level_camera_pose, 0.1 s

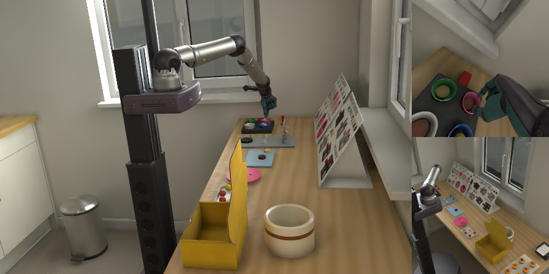R 276 645 2183, 0 100 0, 35 1 93, 10, tips 15 29 125, 15 65 126, 6 43 74, -10 40 66, -21 39 59. Base. Camera 719, -3 32 95, 100 10 0
R569661796500600500535501593010t500500500i500500500m500500500r500500500l500500500 B500500500

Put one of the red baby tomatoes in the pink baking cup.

R569661796500600500536501593000t500506500i501493500
